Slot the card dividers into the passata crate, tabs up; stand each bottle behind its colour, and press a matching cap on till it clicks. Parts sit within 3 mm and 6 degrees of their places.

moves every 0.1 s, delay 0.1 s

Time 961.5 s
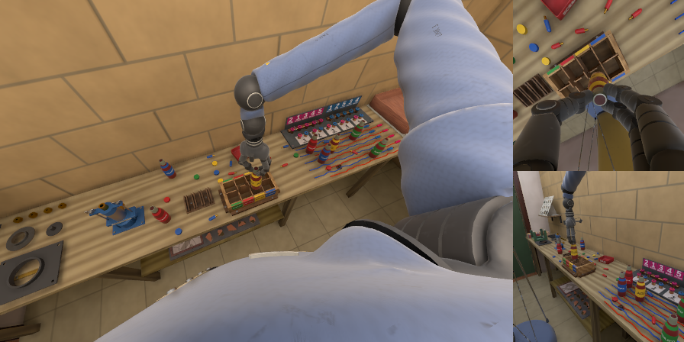C557 R496665360503600499598497480014t500480676i515517678m485515678e588535389 E485557

R499501499
R499505498
R499508498
R499510498
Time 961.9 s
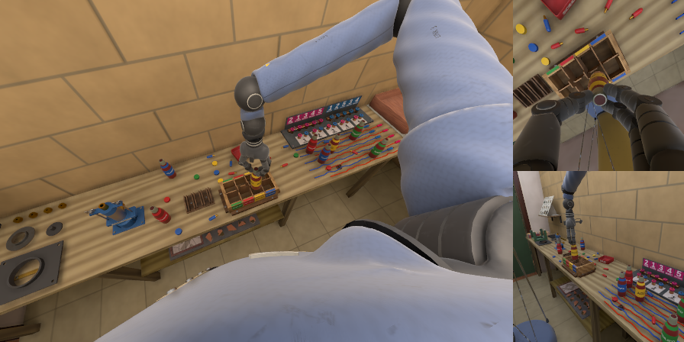C557 R496666360503600499598497480014t500480676i515517678m485515678e588536389 E485557

R499515498
R499519498
R499521499
R500522499
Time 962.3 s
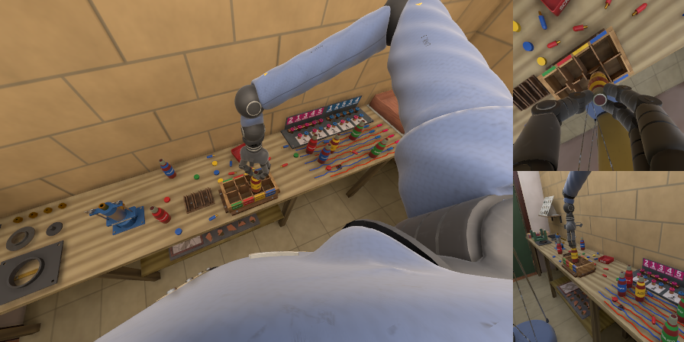C557 R496673360503600499598497480014t500480676i515517678m485515678e587542390 E485557

R500521499e498516501
R499520498e499514501
R499517499e501512500
R500514498
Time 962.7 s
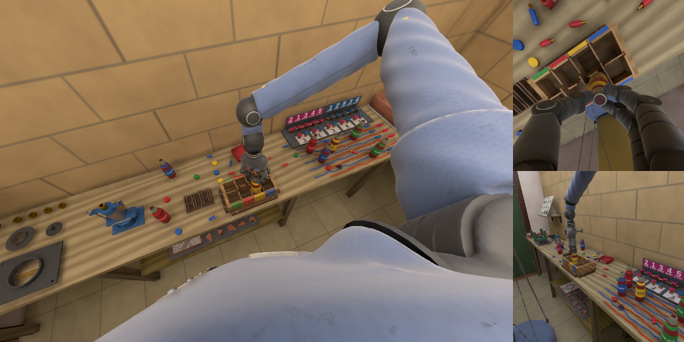C557 R496683360503600499598497480014t500480676i515517678m485515678e585548391 E485557

R499509498
R499505499
hold
hold
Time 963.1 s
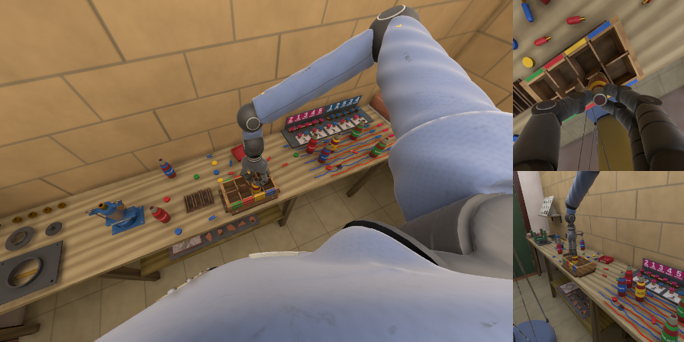C557 R496688360503600499598497480014t500480676i515517678m485515678e584552391 E485557

hold
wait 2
R499499499i500483493
hold
hold
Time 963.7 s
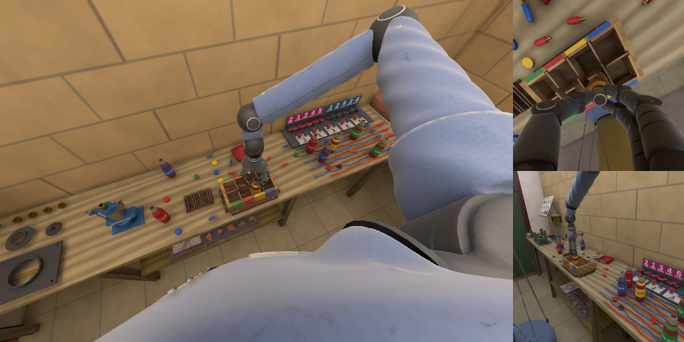C557 R496688360502600499598497480014t500480676i515517678m485515678e584552391 E485557

R499498499
hold
hold
hold
R500499498t500512496i500490496m500492497
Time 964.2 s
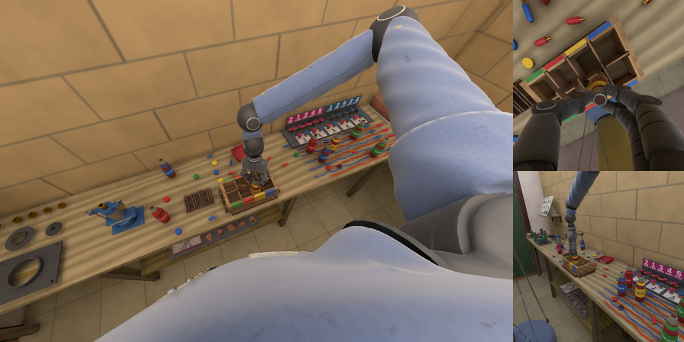C557 R496688360502600499598497480014t500480676i515517678m485515678e584552391 E485557

Rt500502499i500498499m500499499
Rt500499500i500501500m500501500
R499499499t500497500i500502500m500502500
Rt500497500i500503500m500503500
Rt500494500i500507500m500508500
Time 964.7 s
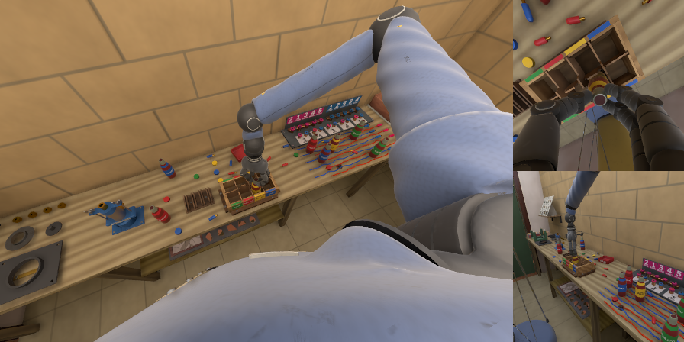C557 R496688360502600499598497480018t500478677i515519679m485517678e584552391 E485557

Rt500494500i500508500m500510500
Rt500497500i500505500m500510500
Rm500504500
Rm500501500
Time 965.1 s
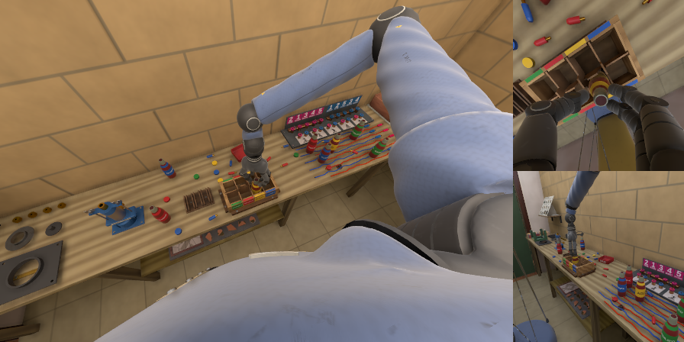C557 R496688360502600499598497480032t500472677i515526679m485526678e584552391 E485557

Rm500498500
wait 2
R499494499t500498500i500502500m500501500
R499487499m500502500
R498477498
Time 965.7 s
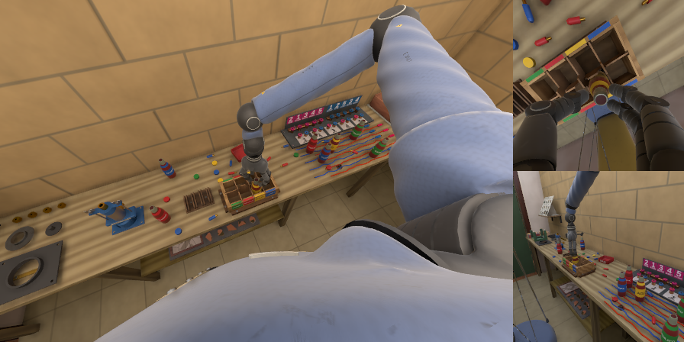C557 R496687360502600499598497480033t500472677i515527679m485527678e584551391 E485557

R495470497
R484473494
R472482491e473489506
R460494487e457497508
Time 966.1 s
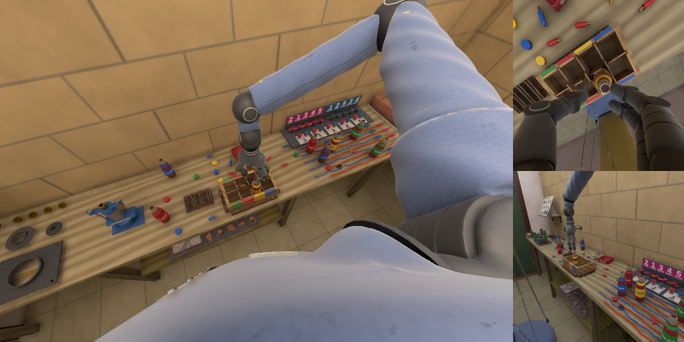C557 R491677359502600499598498480036t500471677i515528679m485528678e583545391 E485557

R452502485
R449505483500500500500
R448500484
R449501483
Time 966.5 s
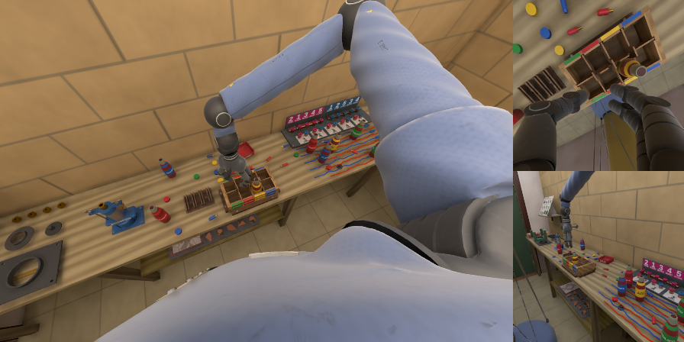C557 R472677353503600499598497480036t500470677i515528679m485528678e562545394 E485557

R449500483e448507499
R449500483e450505498
R448501483e450505496
R448501483500500501500e452507493
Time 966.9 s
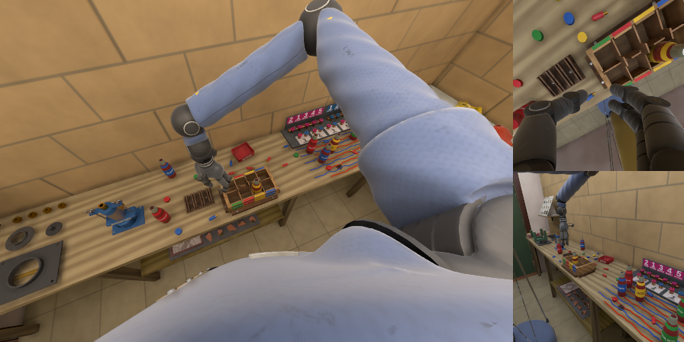C557 R451678346503600499598497480036t500470677i515528679m485528678e538548394 E485557

R448499484e453506492
R449499484501500502500
R449500483
R449499484
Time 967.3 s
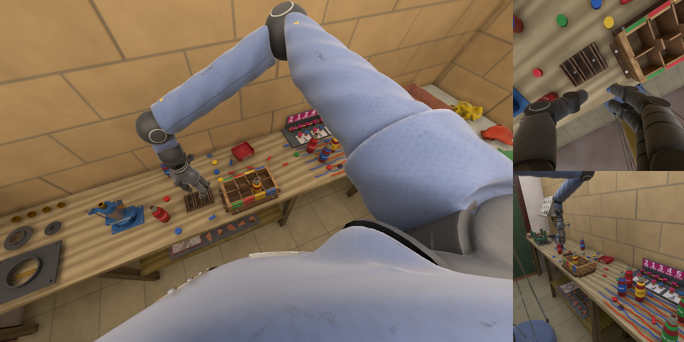C557 R429677339502600500598498480036t500470677i515528679m485528678e517550389 E485557

R449501483
R448501483
R448500484
R449500484
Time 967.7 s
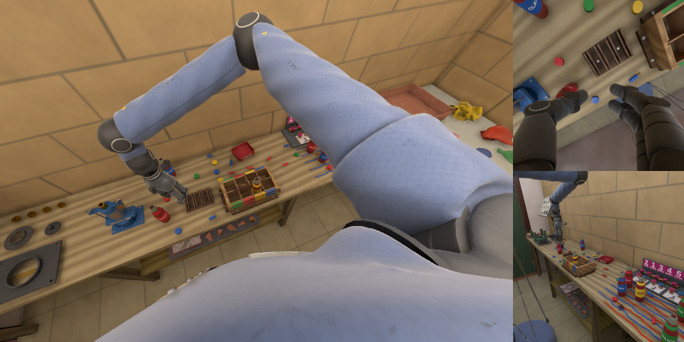C557 R407678332502600500598498480036t500470677i515528679m485528678e497553382 E485557

R452500485e459502478
R459500487
R467499489
R478500492
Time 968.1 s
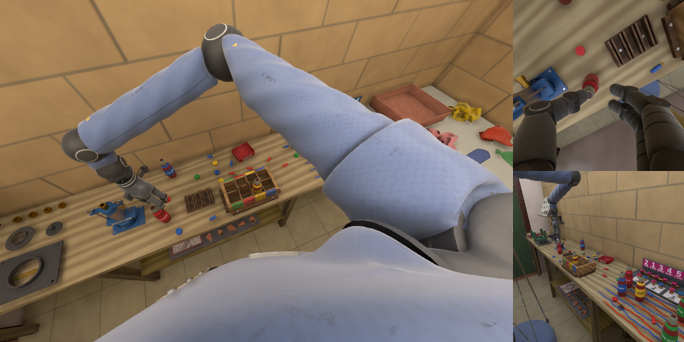C557 R388680327502600500598498480036t500470677i515528679m485528678e479555373 E485557

R487499495
hold
R500499499
hold
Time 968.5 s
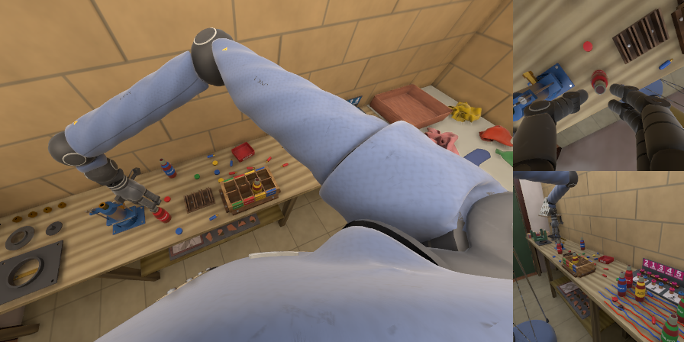C557 R383680325501600500598499480036t500470677i515528679m485528678e474556369 E485557

hold
hold
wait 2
R502499499
hold
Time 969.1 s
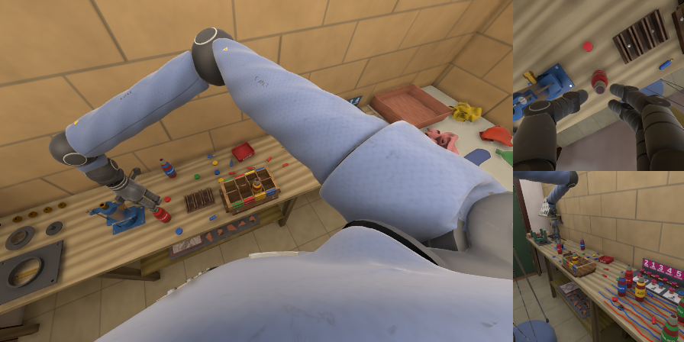C557 R383680325501600500598499480036t500470677i515528679m485528678e474556369 E485557

hold
hold
R500503499
R501508499
R501514499
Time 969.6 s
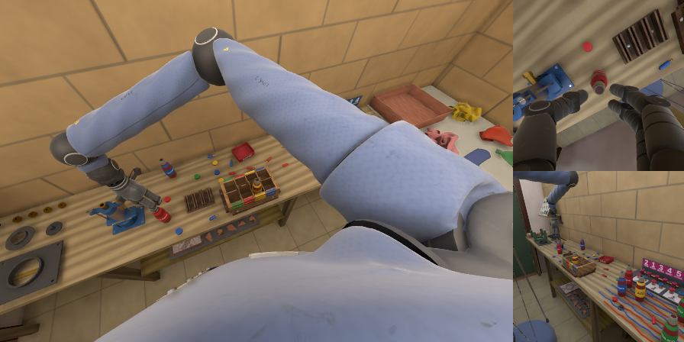C557 R384680325501600500598499480036t500470677i515528679m485528678e474556369 E485557

R501517499
R501517499
R501515499
R501511499
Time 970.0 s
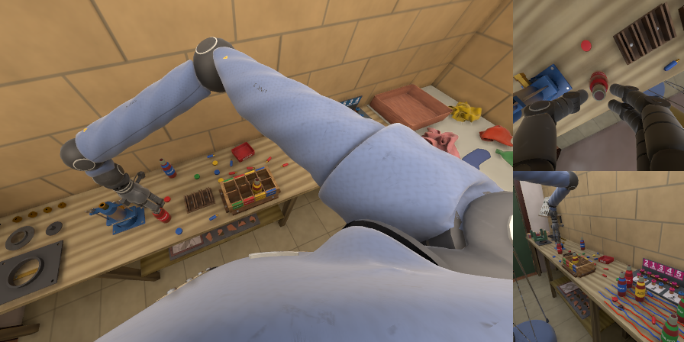C557 R384687325501600500598499480036t500470677i515528679m485528678e474561369 E485557

R500507499
R500503499
hold
hold
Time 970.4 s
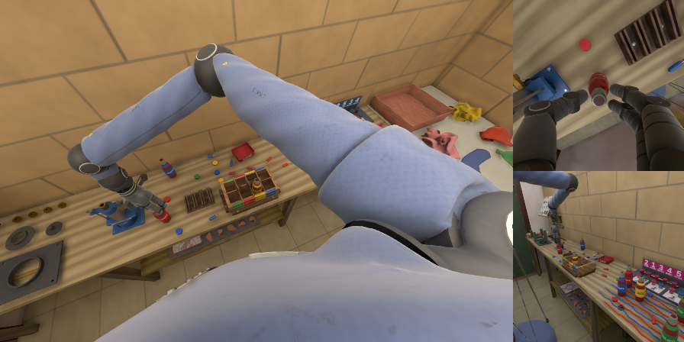C557 R384691325501600500598499480036t500470677i515528679m485528678e473563368 E485557

Rt500504500i500495500m500496500
Rt500505500i500494500m500495500
Rt500505500i500494500m500495500
Rt500505500i500494500m500495500
Rt500505500i500494500m500495500
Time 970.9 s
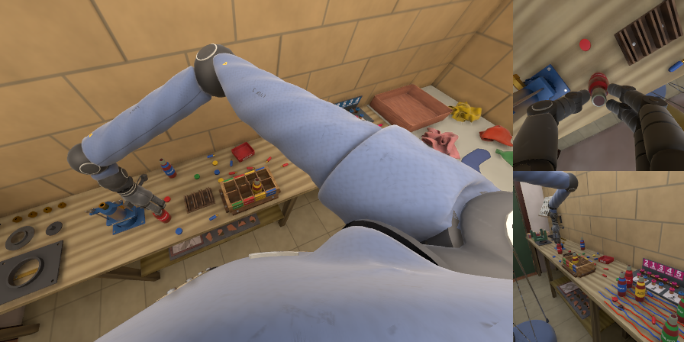C557 R384691325501600500598499480027t500475677i515523679m485524678e473563368 E485557

Rt500505500i500494500m500495500
Rt500499500i500494500m500495500
Rt500499500i500498499m500495500
Rm500495500
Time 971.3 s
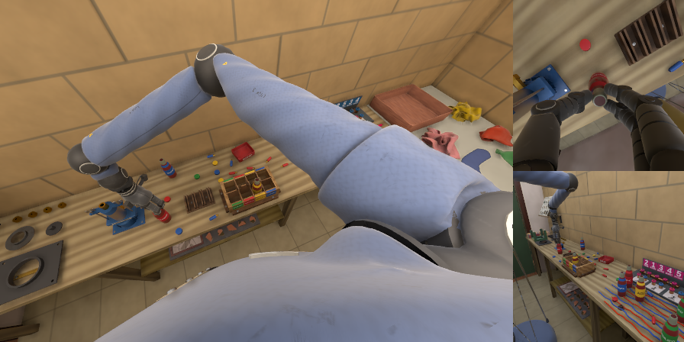C557 R384691325501600500598499480018t500478677i515518679m485519678e473563368 E485557

Rt500502499i500497499m500499500
Rt500507497i500493498m500497498
Rt500511496i500491497m500494497
Rt500511496m500493497
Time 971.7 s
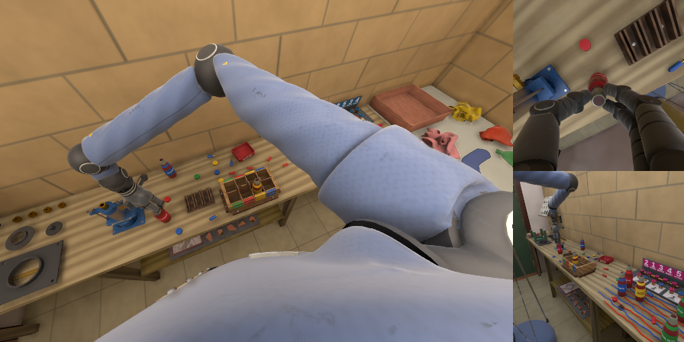C557 R384691325501600500598499480017t500477677i515516678m485517678e473563368 E485557

hold
hold
R500493499t500514495i500489496m500490496
R501486499t500515495i500488496m500489496
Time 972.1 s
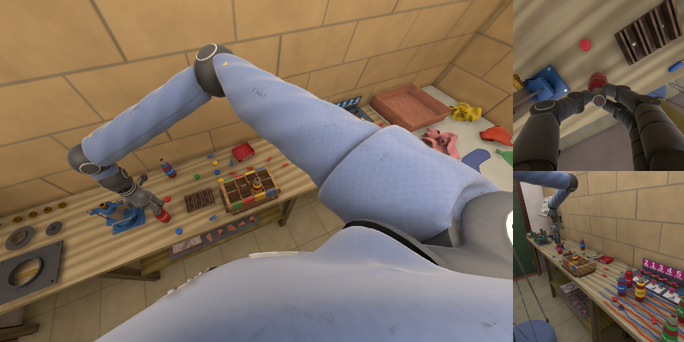C557 R384691325501600500598499480015t500478676i515515678m485516678e473563368 E485557

R501473499t500516494i500487495m500488495
R503463500t500517493i500485494m500487495
R514462502500501500500t500518492m500486494
R527467506500502500500
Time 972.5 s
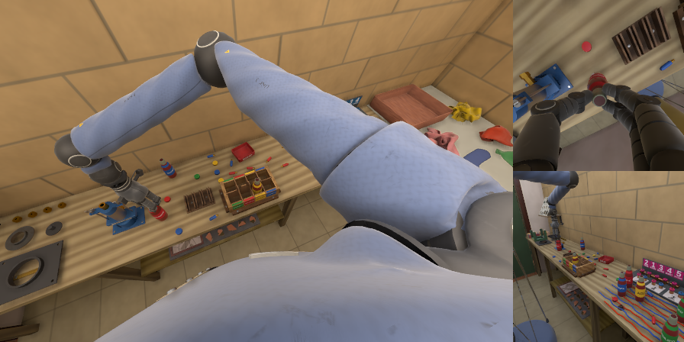C557 R385680325501600500598499480014t500479676i515515678m485516678e475557370 E485557

R540477510500502500500i500484494
R548485514500503500500
R553490515499503499500e540467520
R552490514499503499500e539467517
